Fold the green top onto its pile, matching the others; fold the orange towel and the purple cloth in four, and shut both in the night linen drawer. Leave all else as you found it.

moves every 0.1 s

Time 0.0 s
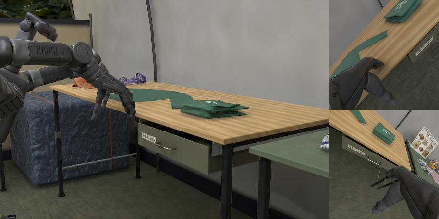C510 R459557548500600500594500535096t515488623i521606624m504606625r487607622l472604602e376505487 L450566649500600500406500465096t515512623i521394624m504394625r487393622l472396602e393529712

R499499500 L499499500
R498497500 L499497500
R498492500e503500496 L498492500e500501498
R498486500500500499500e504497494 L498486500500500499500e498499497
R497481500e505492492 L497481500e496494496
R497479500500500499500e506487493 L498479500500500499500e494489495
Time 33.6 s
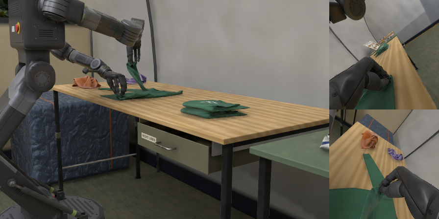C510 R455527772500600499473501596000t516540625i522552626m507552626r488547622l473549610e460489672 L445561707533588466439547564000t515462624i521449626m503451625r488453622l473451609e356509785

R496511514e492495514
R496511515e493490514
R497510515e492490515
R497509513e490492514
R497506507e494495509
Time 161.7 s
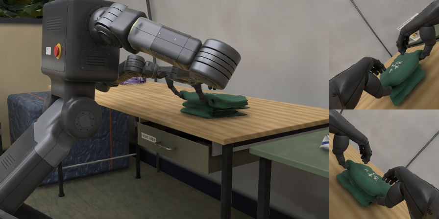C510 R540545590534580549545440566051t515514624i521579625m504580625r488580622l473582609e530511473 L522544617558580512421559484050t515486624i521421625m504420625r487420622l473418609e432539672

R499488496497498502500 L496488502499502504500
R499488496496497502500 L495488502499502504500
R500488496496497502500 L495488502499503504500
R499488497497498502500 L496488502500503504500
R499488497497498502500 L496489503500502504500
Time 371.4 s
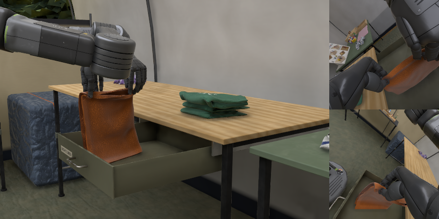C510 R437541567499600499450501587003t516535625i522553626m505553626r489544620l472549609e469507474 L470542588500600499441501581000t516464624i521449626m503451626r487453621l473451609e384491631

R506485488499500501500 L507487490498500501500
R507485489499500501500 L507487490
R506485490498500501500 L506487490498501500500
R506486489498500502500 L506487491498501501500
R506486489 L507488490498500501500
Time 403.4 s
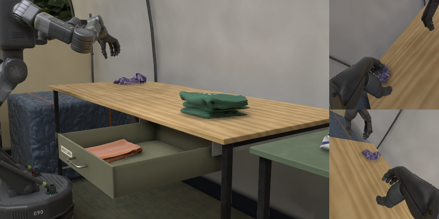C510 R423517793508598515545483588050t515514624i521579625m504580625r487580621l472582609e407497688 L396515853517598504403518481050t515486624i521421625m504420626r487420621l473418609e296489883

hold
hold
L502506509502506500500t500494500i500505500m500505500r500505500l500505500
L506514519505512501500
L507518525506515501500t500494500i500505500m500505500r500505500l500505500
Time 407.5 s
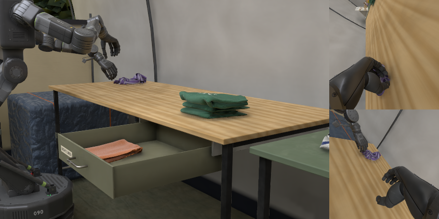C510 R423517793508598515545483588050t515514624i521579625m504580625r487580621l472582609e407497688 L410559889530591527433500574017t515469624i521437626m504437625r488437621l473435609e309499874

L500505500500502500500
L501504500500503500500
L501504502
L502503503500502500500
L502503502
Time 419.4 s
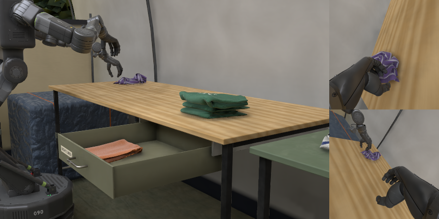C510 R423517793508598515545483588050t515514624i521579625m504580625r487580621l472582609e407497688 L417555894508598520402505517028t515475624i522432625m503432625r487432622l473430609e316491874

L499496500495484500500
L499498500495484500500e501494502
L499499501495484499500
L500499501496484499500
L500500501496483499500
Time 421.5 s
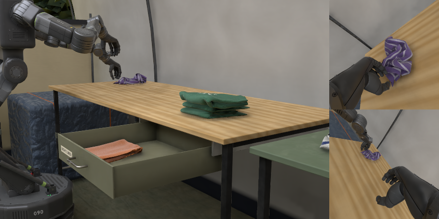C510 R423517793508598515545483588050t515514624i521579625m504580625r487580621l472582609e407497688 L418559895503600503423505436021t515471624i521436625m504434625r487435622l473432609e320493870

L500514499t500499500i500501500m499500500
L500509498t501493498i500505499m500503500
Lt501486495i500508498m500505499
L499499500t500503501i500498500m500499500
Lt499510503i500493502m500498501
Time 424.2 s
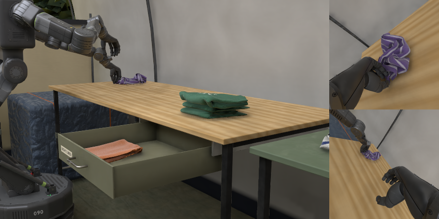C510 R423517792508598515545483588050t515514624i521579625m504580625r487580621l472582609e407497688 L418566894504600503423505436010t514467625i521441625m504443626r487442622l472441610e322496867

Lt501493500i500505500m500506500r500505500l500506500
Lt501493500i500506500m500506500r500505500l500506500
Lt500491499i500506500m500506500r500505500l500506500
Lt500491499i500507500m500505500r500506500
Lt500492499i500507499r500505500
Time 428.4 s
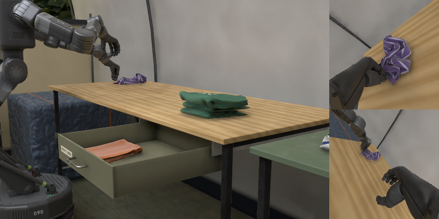C510 R423517793508598515545483588050t515514624i521579625m504580625r487580621l472582609e407497688 L417561894504600503423505436000t513450623i522451625m503452626r487453622l472451610e320494870

L497489499t502507501i499498500m501498499r500496500l500496500
L497489499t501507501i500498501m501497500
L497490499t501507500m500498500
Lt500500499i500503500m500500499
Lt500501499m499500500
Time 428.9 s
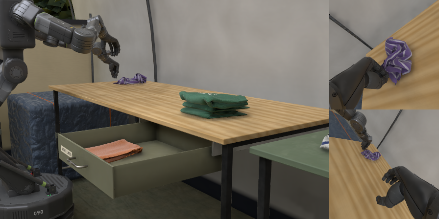C510 R423517793508598515545483588050t515514624i521579625m504580625r487580621l472582609e407497688 L416557894504600503423505436000t513454623i522448626m503450625r487449622l472447610e318492872

L499499500
Li500501500
L499499499500500499500
Lt501499499
L499499500t500498500i500501500
L500498501502500498500t500501500i501499500m500498500r500498500l500498500
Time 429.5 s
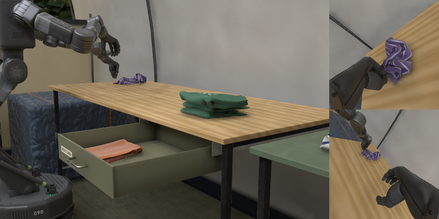C510 R423517793508598515545483588050t515514624i521579625m504580625r487580621l472582609e407497688 L416557893504600503423505436000t513455622i523449626m502450626r487449622l472447610e317493872

L503496501505501494500t500511501i501490501m500489501r500491500l499493500
L504496501507502490500t500523501i502480502m499483501r500479501l498482500
L505495500508503489500t501524501i502475501m501482500r501484500l499481500
L505496501509502489500t501516500i500483499m501485499l501486499
L506496501509502489500i498492498r500493499l502493499
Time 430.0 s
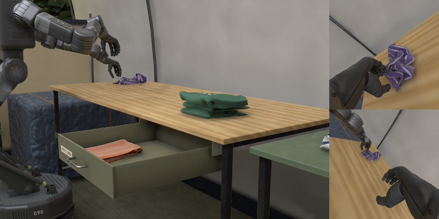C510 R423517793508598515545483588050t515514624i521579625m504580625r487580621l472582609e407497688 L419555895519597515424525440037t513480624i524427627m503429626r488431622l472427610e314496873

L505500500508503489500t501502500m501496500
L504506499508504488500i498500499l500498500e493514497
L502511498508504488500t501499501e492518494
L502513498508505489500m500501500
L501510498506504491500
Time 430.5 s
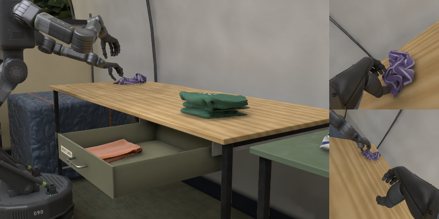C510 R423517793508598515545483588050t515514624i521579625m504580625r487580621l472582609e407497688 L422558895539588526427547451041t515481624i521425626m504425626r488425621l472423609e310504871

hold
L499500500
hold
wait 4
L499500500
hold
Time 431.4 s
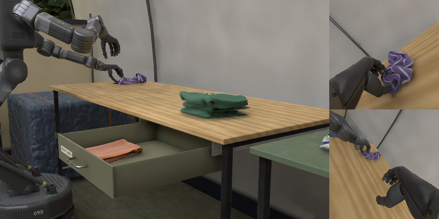C510 R423517793508598515545483588050t515514624i521579625m504580625r487580621l472582609e407497688 L423560895543586528428552453040t515481624i521425626m504426626r488425621l472423609e309507869

L499501500
hold
L499501499
hold
L499501499
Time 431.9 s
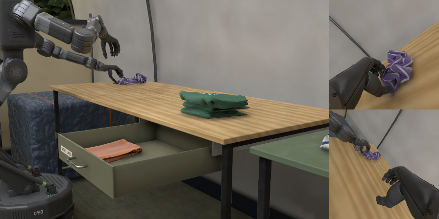C510 R423517793508598515545483588050t515514624i521579625m504580625r487580621l472582609e407497688 L423561894543586528428552453040t515481624i521425626m504426626r488425621l472423609e309507869

hold
L499500500
L500500500
L500501500
hold
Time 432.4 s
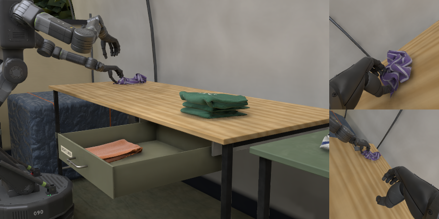C510 R423517793508598515545483588050t515514624i521579625m504580625r487580621l472582609e407497688 L423562895543586528428552453040t515481624i521425626m504426626r488425621l472423609e309508868

L499500500
hold
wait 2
L496499498
L492500496
L489501495
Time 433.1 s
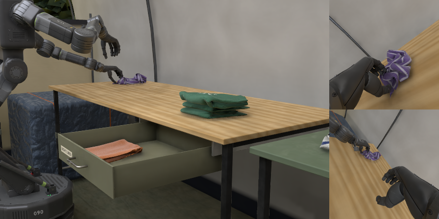C510 R423517793508598515545483588050t515514624i521579625m504580625r487580621l472582609e407497688 L422562894543586528428552453040t515480624i521425626m504426626r488425621l472423609e308508869

L489501495
L489500495
L489500495t500502500
L489501495
L489501495t500503500
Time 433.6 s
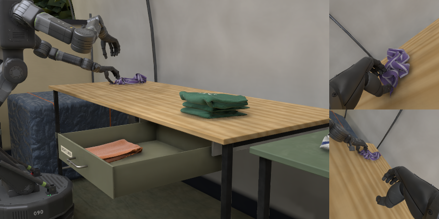C510 R423517793508598515545483588050t515514624i521579625m504580625r487580621l472582609e407497688 L416563891543586528428552453038t515478624i521425626m504426626r488425621l472423609e303510870

L489500495
L488500495t500505501
L489501494
L488501495t500505501
L488501495t500506501
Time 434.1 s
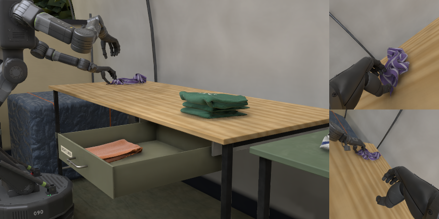C510 R423517793508598515545483588050t515514624i521579625m504580625r487580621l472582609e407497688 L411563889543586528428552453038t515478624i521425626m504426626r488425621l472423609e297510872

L489501495
L489501494t500507501
L488501494t499508501
L488501494t499508500
L488501495t499508500
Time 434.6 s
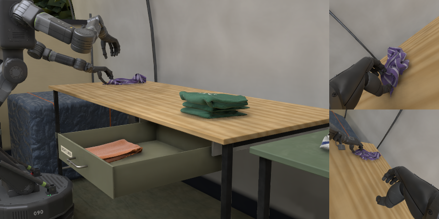C510 R423517793508598515545483588050t515514624i521579625m504580625r487580621l472582609e407497688 L406562886543586528428552453039t515479625i521425626m504426626r488425621l472423609e292511873

L489501495t500508500
L489501495
L488502495
L488501494
L488501494t499507501
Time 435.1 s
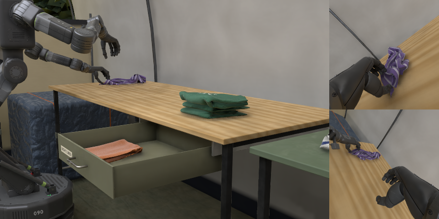C510 R423517793508598515545483588050t515514624i521579625m504580625r487580621l472582609e407497688 L400562883543586528428552453040t515481624i521425626m504426626r488425621l472423609e287511874

L488501495
L491502496
L495502497
hold
hold
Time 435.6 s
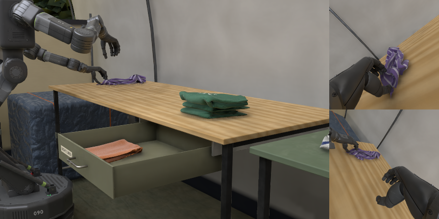C510 R423517793508598515545483588050t515514624i521579625m504580625r487580621l472582609e407497688 L397562881544586528428552453040t514481625i521425626m504426626r488425621l472423609e284511874

hold
Lt500507500
hold
Lt501506500
hold
hold
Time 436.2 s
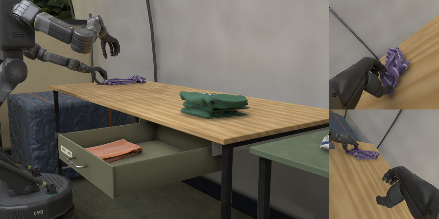C510 R423517793508598515545483588050t515514624i521579625m504580625r487580621l472582609e407497688 L397562881543586528428552453041t515481624i521425626m504426626r488425621l472423609e284511874

L499501501499497502500
L499501501498493503500
L500501501498490503500t500506501
L500501501498490503500
L500502501498490504500
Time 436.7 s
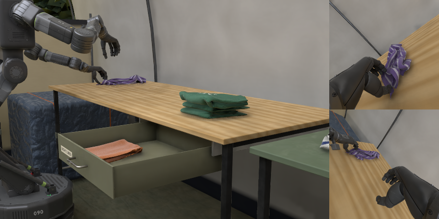C510 R423517793508598515545483588050t515514624i521579625m504580625r487580621l472582609e407497688 L397562882538588530432548445041t515482624i521425626m504426626r488425621l472423609e287512873

L500502501497491504500
L499502502496491504500
L499502502496492504500t501505501
L500502502495493505500
L500502502495494505500e511497499
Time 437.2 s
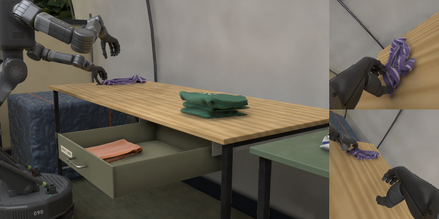C510 R423517793508598515545483588050t515514624i521579625m504580625r487580621l472582609e407497688 L396563883526592528438538431041t515482625i521425626m504426626r488425621l472423609e293513871

L500503501495493504500t500504500
L500503501495493504500
L499503501495493505500
L500502502495494505500
L500503502494495505500t500504500
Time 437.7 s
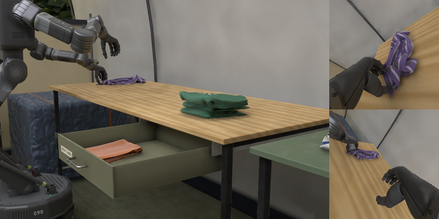C510 R423517793508598515545483588050t515514624i521579625m504580625r487580621l472582609e407497688 L396564884515596522444527421041t515481625i521425626m504426626r488425621l472423609e298512870

L500503502493497505500
L500503501492498505500
L500503501492499505500
L500503501492499505500
L500503501492499505500t501503501
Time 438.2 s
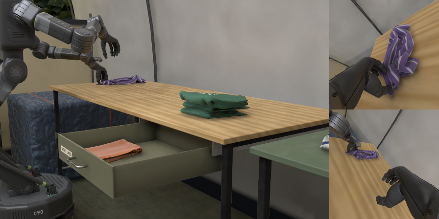C510 R423517793508598515545483588050t515514624i521579625m504580625r487580621l472582609e407497688 L396565884507599511446513417041t515482624i521425626m504426626r488425621l472423609e301511870

L500503501492499505500
L500503501493499505500
Lt501502500
L500501500498500501500
L499501499t501501500i499500500
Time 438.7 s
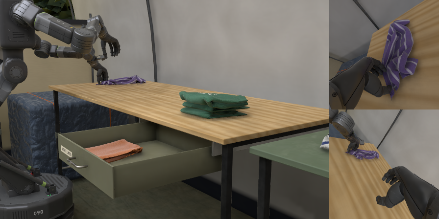C510 R423517793508598515545483588050t515514624i521579625m504580625r487580621l472582609e407497688 L396566885500600500446500416042t515483625i521426625m504426626r488425621l472423609e304509870

hold
Lt500499500
hold
hold
L499502499t500498500i501500500
Lt500498499m500500499
hold
L499503500
Lt499499500
hold
Lm500500501
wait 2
Lt500496500i500505500m500504500r500505500l500505500
Lm500505500
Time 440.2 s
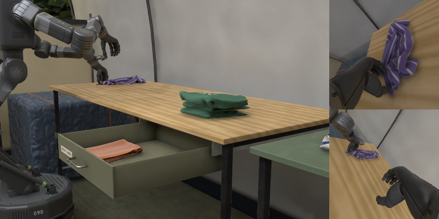C510 R423517793508598515545483588050t515514624i521579625m504580625r487580621l472582609e407497688 L396566885500600500446500416038t515480624i521427625m504427625r487426621l472424609e304510870

L499503499t500496500i500505500m500505500r500505500l500505500
Lt500497500i500505500m500505500r500505500l500505500
Lt500497500i500505500m500505500r500505500l500505500
Lt500497500i500505500m500505500r500505500l500505500
Lt500496500i500505500m500505500r500505500l500505500
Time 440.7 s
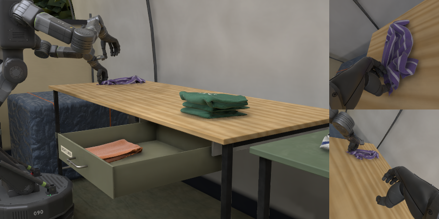C510 R423517793508598515545483588050t515514624i521579625m504580625r487580621l472582609e407497688 L396566885500600500446500416027t515476624i521433625m504434625r488434621l472432609e304510870

Li500505500m500505500r500505500l500505500
Lt501496500i500505500m500505500r500505500l500505500
Lt501495500i500505500m500505500r500505500l500505500
Li500505500m500505500r500505500l500505500
Lt500495500i500506500m500505500r500505500l500505500
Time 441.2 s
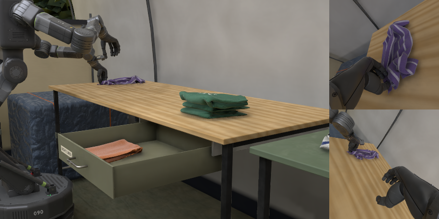C510 R423517793508598515545483588050t515514624i521579625m504580625r487580621l472582609e407497688 L396566885500600500446500416014t515471624i521440626m504443625r487443622l472441609e304509870

Lt500495500i500506500m500505500r500505500l500505500
Lt500495500i500507500m500506500r500505500l500505500
Lt500494500i500507499m500506499r500505500l500505500
L498503499t500494500i500508498m500506499r500505500l500505500
Lt500493500r500504500l500504500
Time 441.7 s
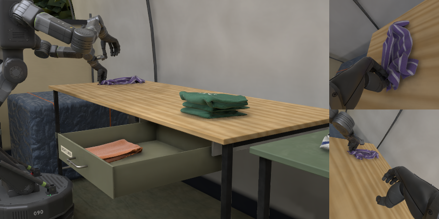C510 R423517793508598515545483588050t515514624i521579625m504580625r487580621l472582609e407497688 L396566885500600500446500416001t515465625i521448626m504451625r487451622l472449609e304509870

Lt500492500
L499503500t502483494i499509497m501505498
Lt504466484i497519492m501510495
Lt507454472i496527486m502514492
hold
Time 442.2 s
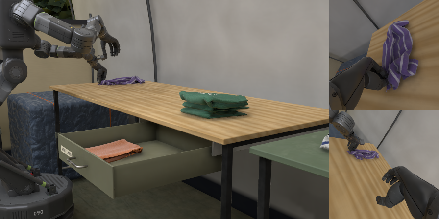C510 R423517792508598515545483588050t515514624i521579625m504580625r487580621l472582609e407497688 L396566884500600499446499416000t515463625i522450625m502454625r487453622l472451609e304509870

hold
Lt507454473i496526486
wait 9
L499504500
hold
hold
L499503500
hold
hold
hold
hold
hold
hold
hold
L499496500501500500500
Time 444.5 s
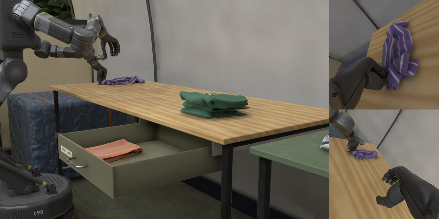C510 R423517793508598515545483588050t515514624i521579625m504580625r487580621l472582609e407497688 L396566884500600500446500416000t515462625i522450626m503453625r487453622l472451609e304509870

L498492500501501500500
L498489500501501499500
L498487500501501499500
L498485499502501499500
L498485499502502499500
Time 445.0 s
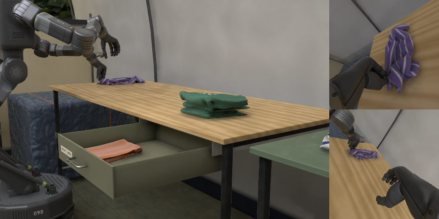C510 R423517793508598515545483588050t515514624i521579625m504580625r487580621l472582609e407497688 L396560884501600502445502417000t515462625i522449626m503453625r487453622l472451609e302508871

L498485500
L498486500501501499500
L499486499501501499500
L499487499501501499500
L499491500
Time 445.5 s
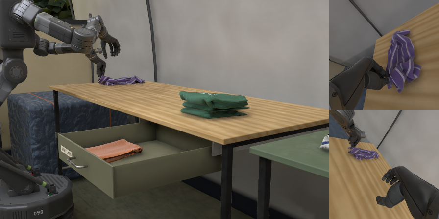C510 R423517793508598515545483588050t515514624i521579625m504580625r487580621l472582609e407497688 L396553884503600504443505418000t515462625i522449626m504454625r487453622l472451609e301506873

hold
hold
hold
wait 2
L500488498503503498500
L502476497505506496500
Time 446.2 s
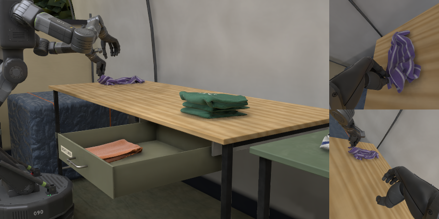C510 R423517793508598515545483588050t515514624i521579625m504580625r487580621l472582609e407497688 L396552884503600505442506419000t515462625i522449626m504454625r487453622l472451609e300506874

L502470497506508495500
L502470497506508495500e493489509
L503470497505508495500
L503471497505508495500
L503472496505507495500
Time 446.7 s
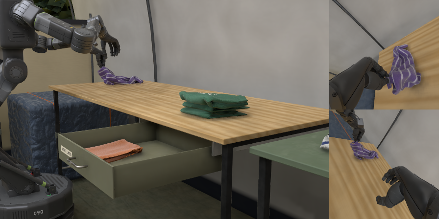C510 R423517793508598515545483588050t515514624i521579625m504580625r487580621l472582609e407497688 L398537883513598514432519429000t515461625i522449626m504454625r487453622l472451609e297501878

L502470496506507495500
L502469495505507494500
L502468494504507494500
L503467493504506494500e497489506
L503467492504506494500
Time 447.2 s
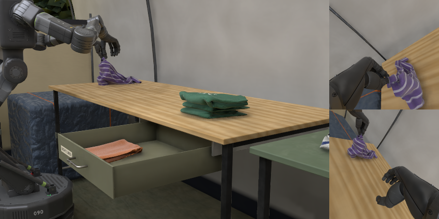C510 R423517793508598515545483588050t515514624i521579625m504580625r487580621l472582609e407497688 L400523881524595520427531439000t515461625i522449626m504454625r487453622l472451609e295497880

L503468492504506494500
L502467492504506494500
L502468493504506495500
L502467492503506495500
L503467492503506494500
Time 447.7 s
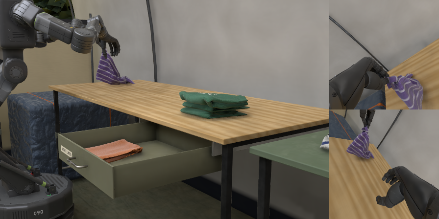C510 R423517793508598515545483588050t515514624i521579625m504580625r487580621l472582609e407497688 L402505877536590523425543451000t515461625i522449626m504454625r487453622l472451609e294492882

L502468492504506494500e499489504
L502468493504506494500e499488504
L502467493504506494500e500489504
L502468493503505494500
L502467493503504494500
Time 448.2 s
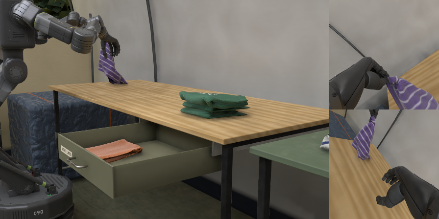C510 R423517793508598515545483588050t515514624i521579625m504580625r487580621l472582609e407497688 L404488873548584525425554461000t515461625i522449626m504455625r487453622l472451609e295487884

L502467494503503494500
L501468494503503494500
L501468494502503494500
L501467494502503494500
L501467494503503494500e504488501
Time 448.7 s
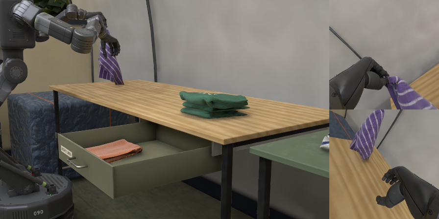C510 R423517793508598515545483588050t515514624i521579625m504580625r487580621l472582609e407497688 L406472871558577526429563468000t515460625i522448626m504455625r487453622l472451609e297483885

L501467494503503494500e504488501
L501468495503503493500e505490500
L502469494502503494500e506491500
L502468494502503494500
L501469495502502494500
